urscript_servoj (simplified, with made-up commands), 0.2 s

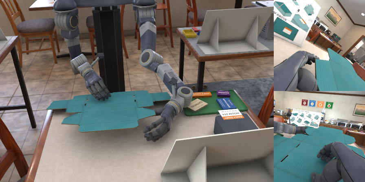R joints 36 -8 -49 119 17 -45 9, 467 -17 776, 38 55 -75, 89 0 45, 44, tips 16 19 124, 21 78 125, 4 79 125, -12 80 121, -28 82 109. L joints 2 62 44 21 52 -61 -23, 760 113 807, 14 -97 -20, -99 -13 -10, 96, tips 15 12 123, 21 -104 125, 4 -107 125, -13 -107 122, -28 -104 102. Torso joints 410. Base. Camera 1588 31 1428, -86 7 -50, 10 99 -4
right: servoj([0.6253, -0.1398, -0.8588, 2.0716, 0.2904, -0.7885, 0.1486])
right: rq_move(137)
right: set_thumb([0.016, 0.019, 0.124])
right: set_index([0.021, 0.078, 0.125])
right: set_middle([0.004, 0.079, 0.125])
right: set_ring([-0.012, 0.080, 0.121])
right: set_little([-0.028, 0.082, 0.109])
left: servoj([0.0358, 1.0756, 0.7644, 0.3578, 0.9094, -1.0567, -0.4098])
left: rq_move(0)
left: set_thumb([0.015, 0.012, 0.123])
left: set_index([0.021, -0.104, 0.125])
left: set_middle([0.004, -0.107, 0.125])
left: set_ring([-0.013, -0.107, 0.122])
left: set_little([-0.028, -0.104, 0.102])
set_torso([0.410])
set_base([0.000, 0.000, 0.0000])

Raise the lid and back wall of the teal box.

right: servoj([0.6155, 0.0664, -0.9290, 2.0521, 0.2346, -1.0116, 0.4510])
right: rq_move(127)
right: set_thumb([0.015, 0.016, 0.124])
right: set_ring([-0.012, 0.079, 0.121])
left: servoj([-0.0005, 1.0627, 0.7670, 0.3892, 0.9123, -1.0389, -0.3925])
left: set_thumb([0.015, 0.013, 0.123])
left: set_index([0.021, -0.106, 0.124])
left: set_ring([-0.012, -0.107, 0.122])
set_base([0.000, 0.000, -0.0001])
